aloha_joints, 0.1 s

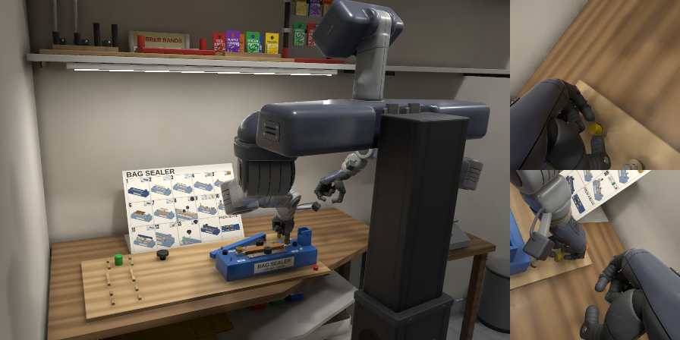R joints 80 74 -88 98 84 -57 -18, 485 -317 179, 1 0 -100, 85 53 1, 10, tips 17 30 107, 18 65 108, 7 44 74, -10 40 66, -22 39 60. L joints -22 63 -80 35 41 -42 42, 565 -198 23, 0 0 -100, -87 50 0, 10, tips 17 -29 106, 18 -65 107, 7 -44 74, -10 -40 66, -22 -39 59. Torso joints 647. Base. Camera -609 642 657, 83 -49 -25, -50 -86 3
[-0.382, 1.100, -1.403, 0.613, 0.719, -0.741, 0.739, 0.11, 0.017, -0.029, 0.106, 0.018, -0.065, 0.107, 0.007, -0.044, 0.074, -0.010, -0.040, 0.066, -0.022, -0.039, 0.059, 1.388, 1.284, -1.544, 1.704, 1.471, -1.003, -0.305, 0.10, 0.017, 0.030, 0.107, 0.018, 0.065, 0.108, 0.007, 0.044, 0.074, -0.010, 0.040, 0.066, -0.022, 0.039, 0.060, 0.647, 0.000, 0.000, 0.000]

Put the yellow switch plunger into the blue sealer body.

[-0.384, 1.103, -1.415, 0.608, 0.727, -0.734, 0.742, 0.08, 0.018, -0.032, 0.104, 0.019, -0.060, 0.105, 0.007, -0.044, 0.073, -0.010, -0.040, 0.065, -0.021, -0.039, 0.058, 1.388, 1.284, -1.544, 1.705, 1.472, -1.004, -0.305, 0.10, 0.017, 0.029, 0.107, 0.017, 0.064, 0.108, 0.006, 0.044, 0.074, -0.010, 0.040, 0.065, -0.021, 0.039, 0.060, 0.647, 0.000, 0.000, 0.000]
